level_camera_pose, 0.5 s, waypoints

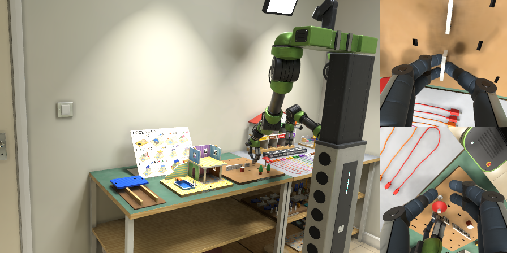R 669 475 2051, 0 100 0, -11 0 -99, 17, tips 0 -18 145, 12 17 146, -12 16 146. L 476 617 2128, 7 99 -10, -55 12 83, 0, tips 0 8 144, 12 -8 146, -12 -8 146. Base. Camera 680, 1 19 98, 100 -5 0
R667619763500600500489500401017t500500500i500500500m500500500 L619654782507599490445512583000t500500500i500500500m500500500 B500500500

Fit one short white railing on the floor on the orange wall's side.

R667619763500600501489501401017 L619649779506599490444512582000t500486494i500511495m500512495
